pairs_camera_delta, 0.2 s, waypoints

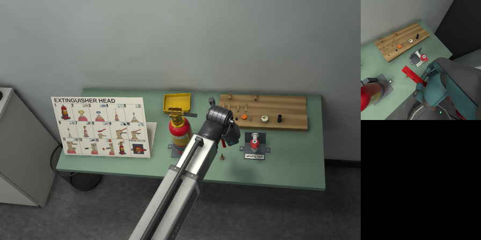R 149 64 1480, -38 41 83, 91 3 41, 0, tips 20 37 104, 19 58 104, 7 33 70, -8 29 64, -17 31 57. Base. Camera 1557, -15 -54 -83

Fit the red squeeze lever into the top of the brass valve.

position x=-43 y=-42 z=-2 rotation rx=+1.8 ry=-6.5 rz=-19.6 thumb thumb_x=+1 thumb_y=+12 thumb_z=-7 index index_x=+2 index_y=-10 index_z=-6 middle middle_x=+0 middle_y=+0 middle_z=+0 ring ring_x=+0 ring_y=+0 ring_z=-1 little little_x=+1 little_y=+0 little_z=+1 | base forward=+0 left=+0 turn_left=+0.0
